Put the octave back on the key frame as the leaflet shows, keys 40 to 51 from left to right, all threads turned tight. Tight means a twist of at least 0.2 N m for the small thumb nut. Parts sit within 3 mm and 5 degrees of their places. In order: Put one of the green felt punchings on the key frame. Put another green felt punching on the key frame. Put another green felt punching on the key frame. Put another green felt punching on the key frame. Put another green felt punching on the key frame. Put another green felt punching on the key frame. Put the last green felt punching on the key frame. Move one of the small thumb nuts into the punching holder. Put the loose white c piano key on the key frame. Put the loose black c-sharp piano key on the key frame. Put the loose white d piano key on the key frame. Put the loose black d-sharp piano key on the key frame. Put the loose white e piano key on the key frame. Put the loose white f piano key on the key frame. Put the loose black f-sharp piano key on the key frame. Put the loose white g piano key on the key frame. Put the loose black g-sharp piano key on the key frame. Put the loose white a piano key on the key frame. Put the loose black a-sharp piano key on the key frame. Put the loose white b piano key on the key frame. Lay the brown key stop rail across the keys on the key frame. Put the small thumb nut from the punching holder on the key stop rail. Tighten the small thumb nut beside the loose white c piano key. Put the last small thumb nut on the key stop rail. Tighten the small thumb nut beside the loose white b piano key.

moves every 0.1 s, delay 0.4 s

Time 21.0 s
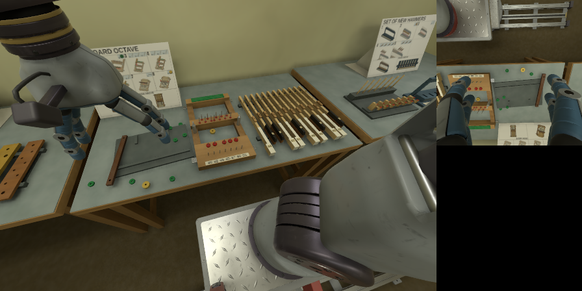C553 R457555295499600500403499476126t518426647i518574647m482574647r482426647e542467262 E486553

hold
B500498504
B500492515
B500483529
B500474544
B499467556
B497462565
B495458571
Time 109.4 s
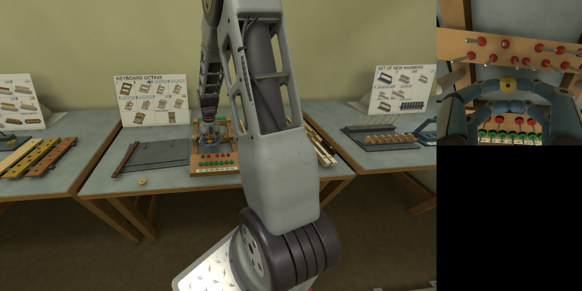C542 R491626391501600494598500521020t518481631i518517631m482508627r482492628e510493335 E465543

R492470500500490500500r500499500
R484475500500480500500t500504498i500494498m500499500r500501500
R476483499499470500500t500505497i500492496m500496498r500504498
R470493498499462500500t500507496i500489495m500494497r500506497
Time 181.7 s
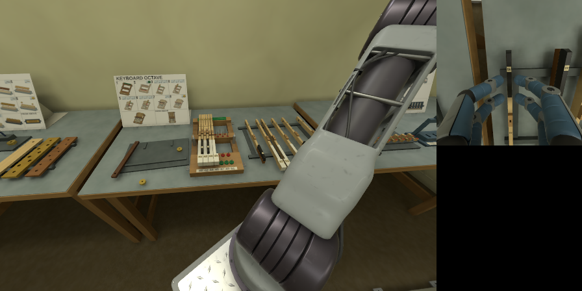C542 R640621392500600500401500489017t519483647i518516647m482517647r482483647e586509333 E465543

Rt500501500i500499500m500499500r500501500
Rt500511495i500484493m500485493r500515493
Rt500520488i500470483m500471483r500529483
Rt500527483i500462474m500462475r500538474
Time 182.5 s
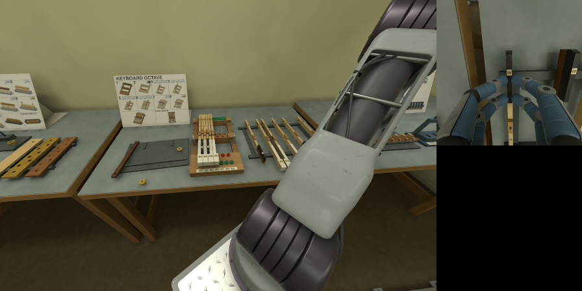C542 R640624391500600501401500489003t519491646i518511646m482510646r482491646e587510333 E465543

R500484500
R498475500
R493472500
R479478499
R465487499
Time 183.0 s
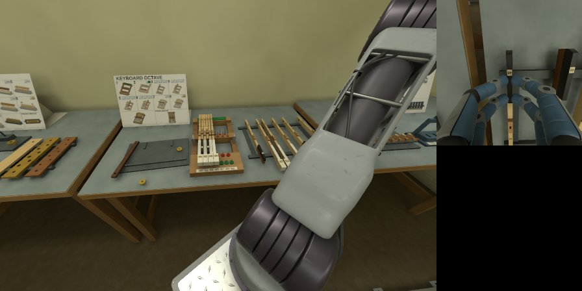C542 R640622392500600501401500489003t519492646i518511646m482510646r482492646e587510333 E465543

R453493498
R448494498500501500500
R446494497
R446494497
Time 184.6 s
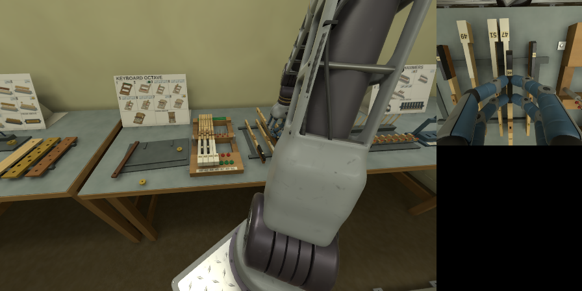C542 R566605388501600500400501490002t519492646i518511646m482510646r482492646e546483320 E465543

R446494498
R446495498
R446494497
R446495498
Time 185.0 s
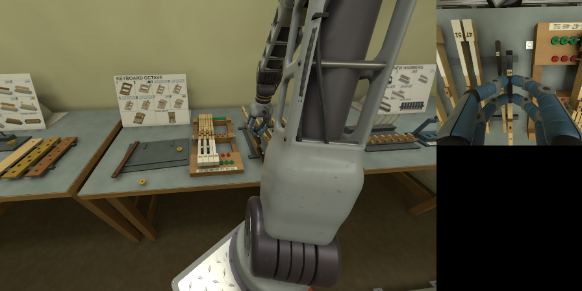C542 R542603387501600500400501490002t519492646i518511646m482510646r482492646e536480316 E465543

R448495498
R452497498499501501500
R464505498
R476514499500500500500
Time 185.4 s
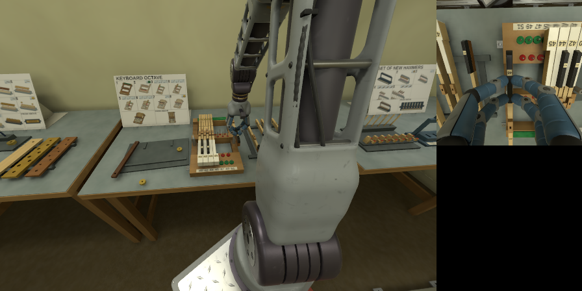C542 R519601386501600500400501490002t519492646i518511646m482510646r482492646e527479314 E465543

R488515499
R495513500
R500507500
hold
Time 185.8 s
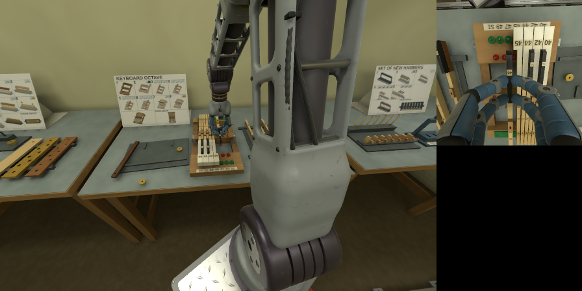C542 R501602385500600499400500491002t519492646i518511646m482510646r482492646e520480314 E465543

hold
hold
hold
R500504499501500500500
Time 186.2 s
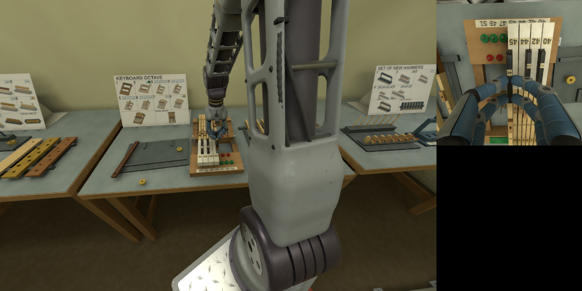C542 R499606385501600499400501491002t519492646i518511646m482510646r482492646e518482318 E465543

R500507499
R500508500
R500507500
R500504500
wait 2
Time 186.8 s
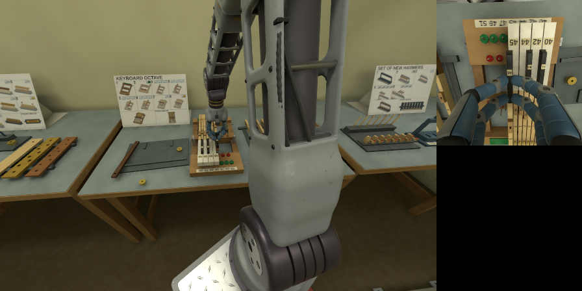C542 R499608385501600500400501491002t519492646i518511646m482510646r482492646e518482318 E465543

R500504500
R500509500
R500512500
R500512500t500519490i500470482m500471483r500527484
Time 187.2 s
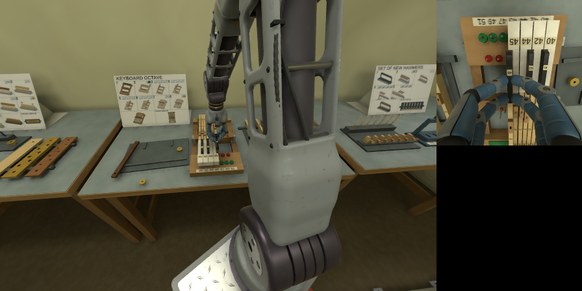C542 R499609385501600500400500491002t519492646i518510646m482510646r482492646e517482319 E465543

R500510500t500507497i500489496m500489496r500510496
R500507500t500499500i500500501m500500501r500500501
R500504499i500501500m500501500r500499500
Rt500500499
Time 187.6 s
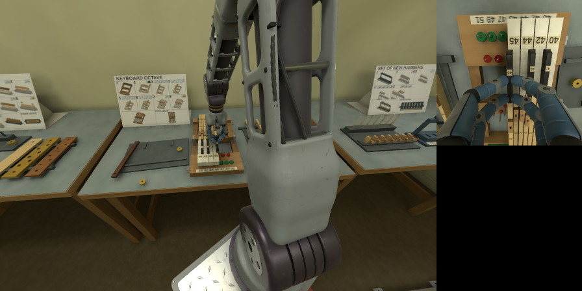C542 R499613385500600500400500491002t519492646i518510646m482510646r482492646e517483321 E465543

Rt500500499i500500499m500500499r500500499
Rt500498499i500502499m500502499r500498499
Rt500495500i500505499m500505499r500495499
Rt500494501m500505500r500494500
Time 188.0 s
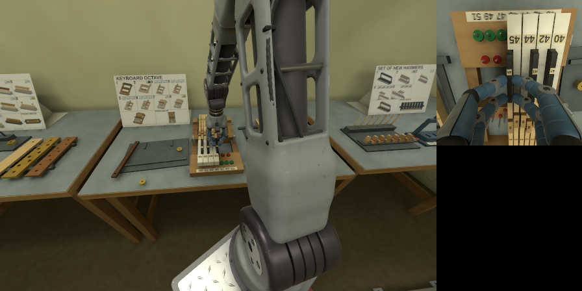C542 R499616385501600500400501491007t519489647i518513647m482512647r482489647e516485323 E465543

Rt500496501i500503501m500503501r500496501
Ri500500501
hold
Ri500499500
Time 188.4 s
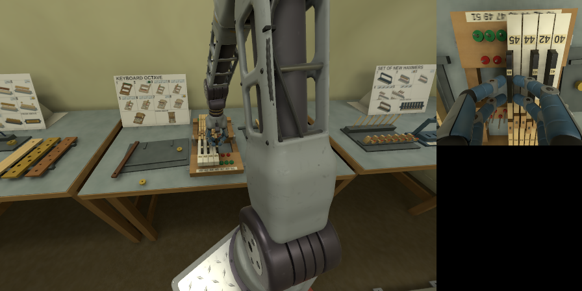C542 R499616385501600500400501491013t519486646i518515646m482515646r482486646e516485323 E465543

R500499500
R500492500
R502484501
R510478505
R520479510
R534488518
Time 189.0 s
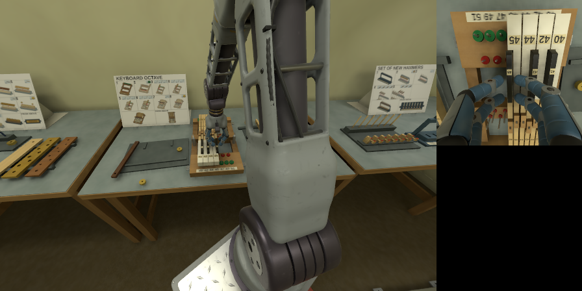C542 R499615385501600500400501491017t519483647i518516647m482517647r482483647e516484323 E465543

R546499524
R554506527
R556507527500499500500
R556507528
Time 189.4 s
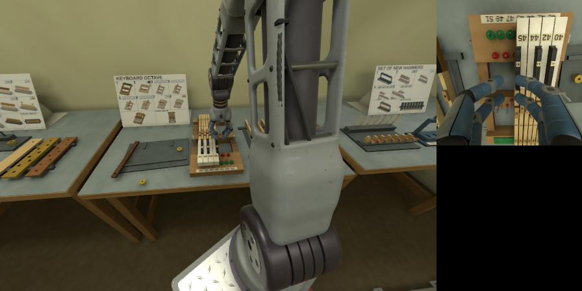C542 R505607388500600500400500491017t519483647i518516647m482517647r482483647e519482319 E465543

R556506529
R556506529
R556507528500499500500
R554507527
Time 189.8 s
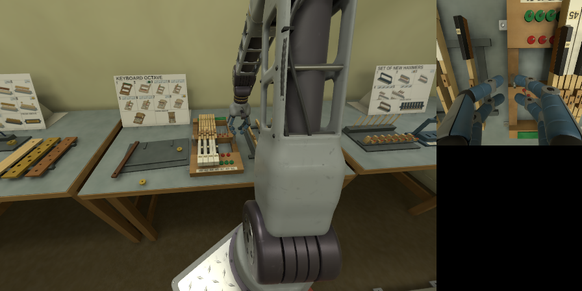C542 R528609399500600500400500490017t519483647i518516647m482517647r482483647e528485326 E465543

R550507524
R538512519
R526519513
R513519507
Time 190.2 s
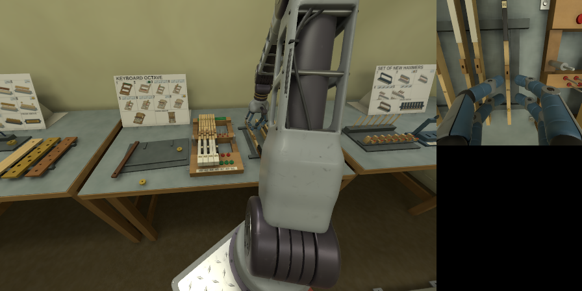C542 R552612411499600499401499489017t519483647i518516647m482517647r482483647e539492336 E465543

R504515502
R500508500
hold
hold
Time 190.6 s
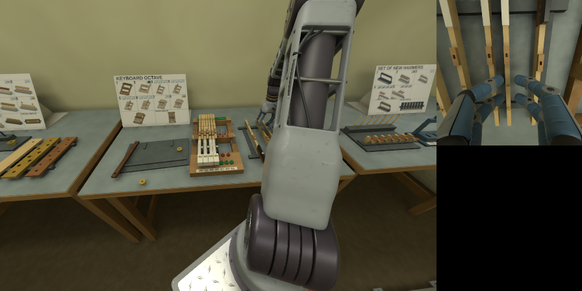C542 R567618419499600499401499489017t519483647i518516647m482517647r482483647e548500344 E465543

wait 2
R500504500
R499508501
R499513501
R499514501t500502500i500498500m500498500r500503500
